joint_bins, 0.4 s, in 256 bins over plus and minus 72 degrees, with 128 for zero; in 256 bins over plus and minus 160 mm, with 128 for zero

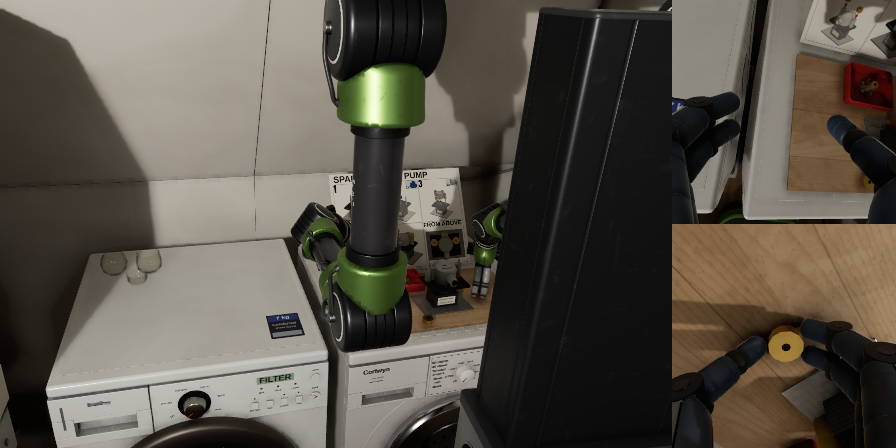R joints -2 27 42 -25 -37 -139, 646 -226 26, -4 2 -100, -92 39 5, 26, tips 0 -22 146, 12 21 147, -12 21 147. L joints 6 -9 102 57 -61 65, 564 174 183, 67 -6 -74, 13 -97 19, 67, tips 0 43 145, 12 -41 146, -12 -42 147. Torso joints 837. Base. Camera -576 375 772, 91 -15 -40, -15 -99 3

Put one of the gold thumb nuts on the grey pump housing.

128 128 128 128 128 128 7 128 137 125 128 122 126 128 122 126 128 128 128 128 128 128 137 128 128 128 128 128 128 128 128 128 128 128 128 128
